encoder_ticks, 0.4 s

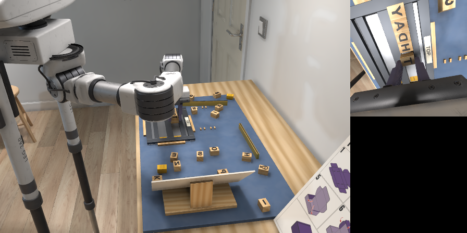R joints 32 96 -93 131 -87 84 -8, 540 202 56, 0 1 -100, 96 30 0, 29. Torso joints 657. Base. Camera 744 -839 677, -16 85 -50, 98 18 -3
2408,3143,995,3541,1057,3000,1958,29,657,0,0,2048

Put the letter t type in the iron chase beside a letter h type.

2398,3138,980,3537,1046,2996,1968,23,657,0,0,2048
